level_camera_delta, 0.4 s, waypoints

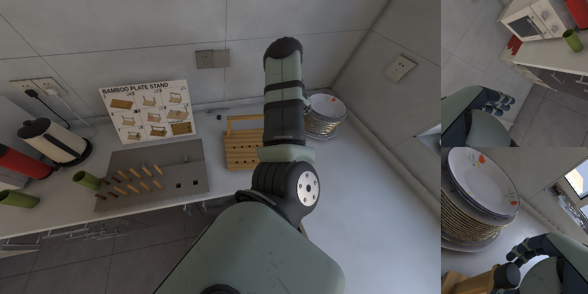R 386 517 557, 0 100 -1, 95 0 -31, 39, tips 12 14 105, 21 65 105, 5 65 105, -9 34 51. L -571 346 -171, -1 100 0, 99 1 -12, 81, tips 13 10 103, 18 -89 104, 3 -89 105, -11 -90 102. Base. Head -48 56. Camera 1501, 0 84 55, 100 0 0

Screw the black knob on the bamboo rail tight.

R499500501500402501502t500500500i499501500m500501500r500500504 L500500500 B500500500 E501500
